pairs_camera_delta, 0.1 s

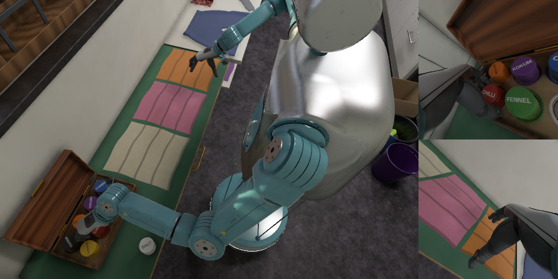R -24 -308 1128, -4 53 85, -96 -26 12, 96, tips 15 -12 123, 21 106 124, 4 106 125. L -369 295 823, -4 53 85, 88 -38 28, 62, tips 15 -8 124, 21 -85 126, 4 -85 125. Base. Camera 1696, 4 -53 -85

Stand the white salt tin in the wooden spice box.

L: position x=+0 y=-2 z=-3 grip=+1 thumb thumb_x=+0 thumb_y=+1 thumb_z=+0 index index_x=+0 index_y=+0 index_z=+0 middle middle_x=+0 middle_y=+0 middle_z=+0 | base forward=+0 left=+0 turn_left=+0.0
